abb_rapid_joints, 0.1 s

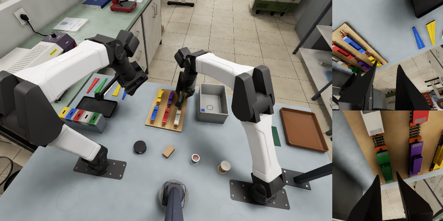R joints 38 42 65 54 97 41, 444 16 40, 32 11 -94, 4 99 13, 33. L joints 16 -10 108 58 90 -30, 344 242 151, 39 -10 -92, 68 71 21, 40. Camera -87 12 636, 59 10 -80, 16 -99 0
T_ROB_R: MoveAbsJ [38.4,42.4,64.9,53.9,96.6,40.8], vmax, fine, tool0;
T_ROB_R: g_MoveTo 33.2;
T_ROB_L: MoveAbsJ [16.3,-9.8,107.9,58.4,90.5,-29.8], vmax, fine, tool0;
T_ROB_L: g_MoveTo 40.0;

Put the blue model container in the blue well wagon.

T_ROB_R: MoveAbsJ [38.1,41.7,64.5,56.1,95.9,39.9], vmax, fine, tool0;
T_ROB_L: MoveAbsJ [9.6,-2.3,100.2,61.9,90.0,-25.6], vmax, fine, tool0;
